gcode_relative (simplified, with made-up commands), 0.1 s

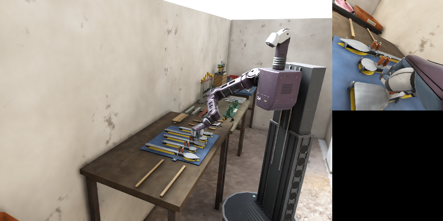R 499 -45 859, 28 19 -94, 93 18 32, 0, tips 29 55 86, 17 36 53, 4 34 53, -8 31 49, -19 32 46. Base. Camera 922 1104 1462, -20 -93 -32, -98 20 1

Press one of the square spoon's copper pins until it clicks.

G91 G1 X0.0 Y-0.1 Z-4.0
